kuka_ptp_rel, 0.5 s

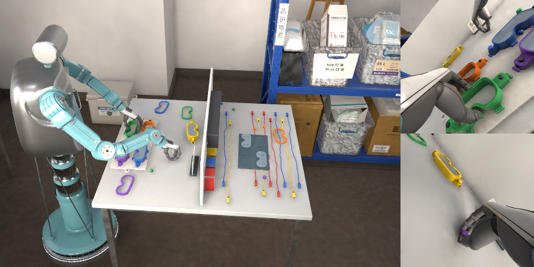R joints 35 15 -36 68 11 -55 30, 579 -179 15, 0 0 -100, 100 2 0, 11, tips 15 31 124, 21 57 126, 4 59 125. L joints 36 42 -70 109 14 -56 51, 421 143 34, 2 2 -100, -93 37 -2, 53, tips 15 -12 124, 21 -80 125, 4 -81 125. Torso joints 388. Base. Camera 195 -1877 1483, 24 76 -60, 95 -30 1

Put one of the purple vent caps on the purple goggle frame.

R: PTP_REL {A1 -5.53, A2 0.00, A3 -0.53, A4 16.43, A5 -6.21, A6 -11.77, A7 6.61}
R: GRIP(0.0)
L: PTP_REL {A1 1.56, A2 10.38, A3 0.72, A4 11.72, A5 4.76, A6 -1.95, A7 0.75}
L: GRIP(52.2)
